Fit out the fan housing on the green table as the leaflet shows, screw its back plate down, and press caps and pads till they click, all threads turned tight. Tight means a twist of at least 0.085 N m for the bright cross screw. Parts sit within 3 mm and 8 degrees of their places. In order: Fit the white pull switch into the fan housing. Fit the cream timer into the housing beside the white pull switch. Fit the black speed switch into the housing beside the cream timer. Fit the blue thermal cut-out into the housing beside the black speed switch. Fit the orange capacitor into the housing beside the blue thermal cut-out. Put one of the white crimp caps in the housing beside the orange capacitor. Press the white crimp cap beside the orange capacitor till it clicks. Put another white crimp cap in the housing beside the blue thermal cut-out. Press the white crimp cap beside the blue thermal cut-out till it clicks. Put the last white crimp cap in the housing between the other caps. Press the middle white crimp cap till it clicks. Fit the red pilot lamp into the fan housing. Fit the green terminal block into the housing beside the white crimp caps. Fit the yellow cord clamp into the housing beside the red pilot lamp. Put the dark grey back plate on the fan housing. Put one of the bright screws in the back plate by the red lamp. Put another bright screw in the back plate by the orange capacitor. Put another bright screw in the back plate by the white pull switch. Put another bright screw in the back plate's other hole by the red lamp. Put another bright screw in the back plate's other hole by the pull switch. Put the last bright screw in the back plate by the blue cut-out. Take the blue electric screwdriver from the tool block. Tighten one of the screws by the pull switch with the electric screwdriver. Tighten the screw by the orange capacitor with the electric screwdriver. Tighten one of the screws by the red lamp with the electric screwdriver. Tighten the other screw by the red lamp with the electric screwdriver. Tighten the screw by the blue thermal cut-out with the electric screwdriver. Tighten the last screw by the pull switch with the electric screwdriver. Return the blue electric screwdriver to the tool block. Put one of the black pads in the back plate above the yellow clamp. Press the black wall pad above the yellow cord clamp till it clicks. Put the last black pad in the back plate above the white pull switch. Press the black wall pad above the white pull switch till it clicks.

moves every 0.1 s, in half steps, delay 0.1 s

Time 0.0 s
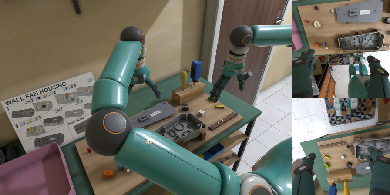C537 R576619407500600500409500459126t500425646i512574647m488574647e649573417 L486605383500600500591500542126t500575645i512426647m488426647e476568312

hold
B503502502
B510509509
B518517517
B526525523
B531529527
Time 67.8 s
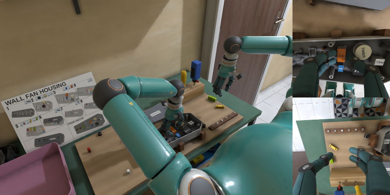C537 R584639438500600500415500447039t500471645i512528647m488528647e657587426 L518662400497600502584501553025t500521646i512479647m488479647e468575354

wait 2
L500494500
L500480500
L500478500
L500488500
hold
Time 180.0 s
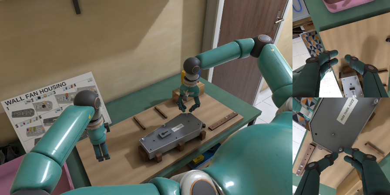C537 R539652423498600501408498538014t500484645i512515647m488514646e612584437 L450639354500600500474500597016t500517646i512484647m488485646e442583280

R506490500
R517482500
R544492504
R571508505
R587518507500502500500e588504493
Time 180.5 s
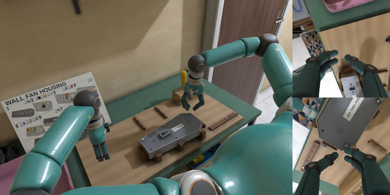C537 R545650424498600501408498538014t500484645i512515647m488515647e617583437 L450639354500600500474500597016t500517646i512484647m488485646e442583280

R593520507e591504485
R593524507
R593530507
R592532507
R587534507
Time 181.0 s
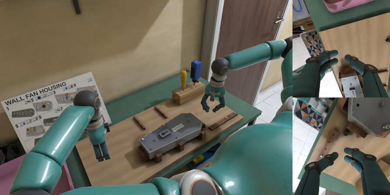C537 R571657426498600501408497539014t500484645i512515647m488515647e643586433 L450639354500600500474500597016t500517646i512484647m488485646e442583280

R583536506500500500500
R577536505
R554530505
R526524504
R510514502
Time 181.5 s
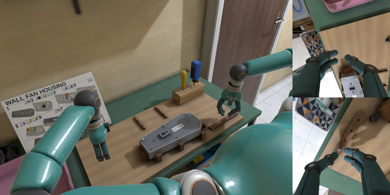C537 R590666427497600502408497539014t500484645i512515647m488515647e663591422 L450639354500600500474500597016t500517646i512484647m488485646e442583280

hold
hold
R500500500
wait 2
R500508500
R500516500499500502500
R500518500
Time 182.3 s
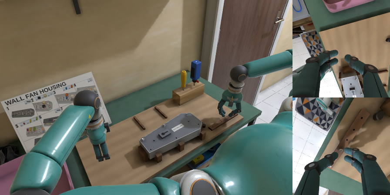C537 R591668427498600502408497539014t500484645i512515647m488515647e664591422 L450639354500600500474500597016t500517646i512484647m488485646e442583280

R500516500
R500510500
hold
Rt500500501
hold
Rt500502501i500496500m500495500
R500504500t500504501i500495500m500494500
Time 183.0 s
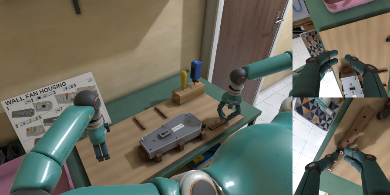C537 R591671427497600501408497539013t500485645i512515647m488514647e664592422 L450639354500600500474500597016t500517646i512484647m488485646e442583280

R500504500t500504500i500495500
Rt500505500i500495500m500494500
Rt500506500i500495500m500494500
Rt500505500i500498500
Rt500501499m500498499
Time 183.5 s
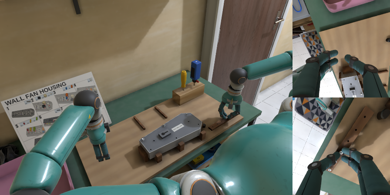C537 R591671427497600501408497539002t500489646i512509647m488506647e664592422 L450639354500600500474500597016t500517646i512484647m488485646e442583280

Ri500498499
hold
hold
hold
R500498500
R500492500
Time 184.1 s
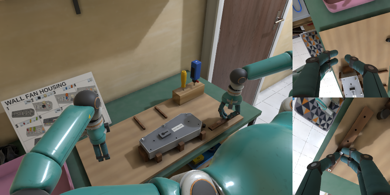C537 R591671427497600501408497539001t500488645i512509647m488505646e664592422 L450639354500600500474500597016t500517646i512484647m488485646e442583280

R500486500
R498480499
R489476494t500501500
R477474487
R452470475e455486528
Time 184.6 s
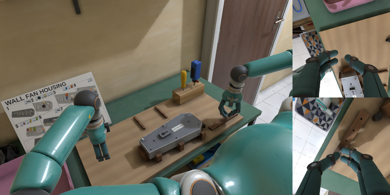C537 R590667426497600501408496539001t500489645i512509647m488505646e664591422 L450639354500600500474500597016t500517646i512484647m488485646e442583280

R431466461e430478540
R421464455
R417464454
R417464454
R417462454
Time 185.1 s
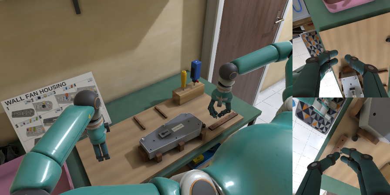C537 R572657417497600501408497539001t500489645i512509647m488505646e645586432 L450639354499600500474500597016t500517646i512484647m488485646e442583280

R415462453e398472515
R415464453500500500500e393468505
R415468453e396470497
R413474452e397478491
R411484452e396486487
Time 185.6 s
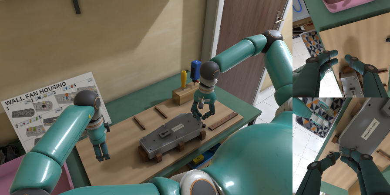C537 R551648405497600502408497539001t500489645i512509647m488505646e616578435 L450639354499600500474500597016t500517646i512484647m488485646e442583280

R411494452e396492480
R410502449e397496474
R410510449e402502470
R409512451e401506461
R411512452e409508457
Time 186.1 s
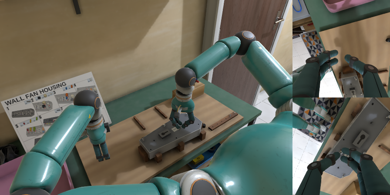C537 R523646390497600501408497539001t500489645i512509647m488505646e587576429 L450639354499600500474500597016t500517646i512484647m488485646e442583280

R412510450
R412510450
R419510455
R429512461
R454518474
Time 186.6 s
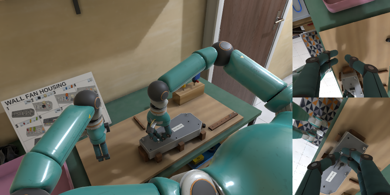C537 R501649378498600501408497539001t500489645i512509647m488505646e563580415 L450639354499600500474500597016t500517646i512484647m488485646e442583280

R480522490e480508484
R494514498
hold
hold
hold
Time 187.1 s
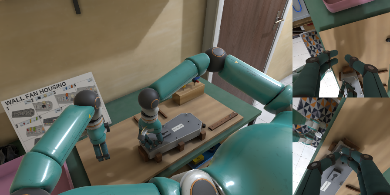C537 R493653373497600501408497539001t500489645i512509647m488505646e557582411 L450639354500600500474500597016t500517646i512484647m488485646e442583280

hold
R499502502500500496500
R497504501500500494500
R498506499
R500508500501500498500
R501508503
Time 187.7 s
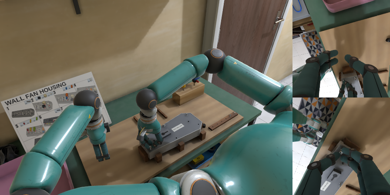C537 R493653373500600501408499539001t500489645i512509647m488505646e556583410 L450639354500600500474500597016t500517646i512484647m488485646e442583280

R499506502
R500506500
R500506500
hold
hold
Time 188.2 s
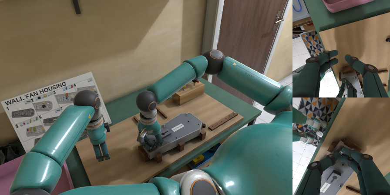C537 R493655373500600502408500539001t500489645i512509647m488505646e556584410 L450639354500600500474500597016t500517646i512484647m488485646e442583280

hold
Ri500499500
R500502500t500501500i500499500
Rt500498500i500502500m500502500
Rt500497500i500503500m500503500
Rt500495500i500504500m500505500
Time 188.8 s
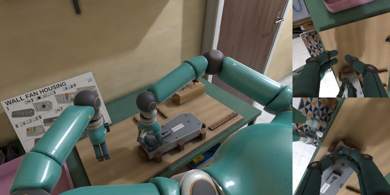C537 R493656374500600502408500539002t500488645i512510647m488505646e556585410 L450639354500600500474500597016t500517646i512484647m488485646e442583280

R500498500i500505500m500508500
R500486500t500499500
R500474500i500502499
R500478500
hold
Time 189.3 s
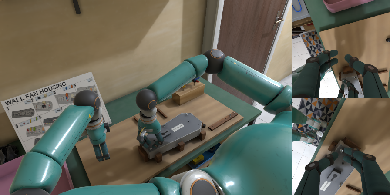C537 R493653373500600502408500539012t500484645i512515647m488513646e556583410 L450639354500600500474500597016t500517646i512484647m488485646e442583280

hold
hold
R507490505
R519480511
R548484526
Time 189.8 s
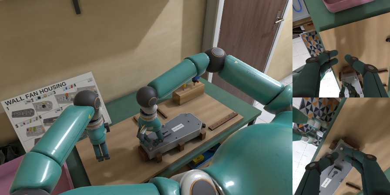C537 R494650374500600502408499539012t500485645i512515646m488514646e557582410 L450639354500600500474500597016t500517646i512484647m488485646e442583280

R574496541e566480552
R591500549
R594500550
R594502552
R594502552500500500500e596494547
